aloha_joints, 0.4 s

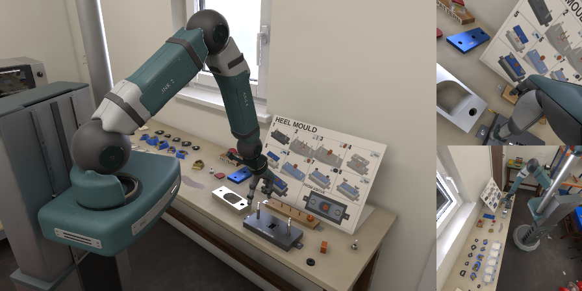R joints -58 48 115 -9 0, 303 426 62, -10 -16 -98, 51 84 -19, 57, tips 15 -2 124, 15 96 126, 6 44 74. Torso joints 730. Base. Camera 479 -449 682, -31 85 -43, 94 34 -2
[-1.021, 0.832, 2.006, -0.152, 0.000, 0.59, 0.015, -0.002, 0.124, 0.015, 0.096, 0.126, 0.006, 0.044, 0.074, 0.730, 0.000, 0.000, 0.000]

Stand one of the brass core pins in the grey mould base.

[-1.013, 0.912, 2.100, -0.512, 0.000, 0.33, 0.016, 0.017, 0.107, 0.016, 0.081, 0.112, 0.006, 0.044, 0.074, 0.730, 0.000, 0.000, 0.000]
